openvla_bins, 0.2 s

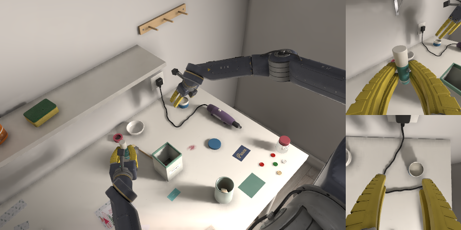R 44 -82 1368, -20 38 90, 79 -48 38, 79. L -191 144 1106, -10 -49 87, 99 -14 3, 21. Camera 1068, -6 -68 -73

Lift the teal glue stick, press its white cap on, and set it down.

132 119 162 139 123 134 182 122 157 154 127 121 121 3
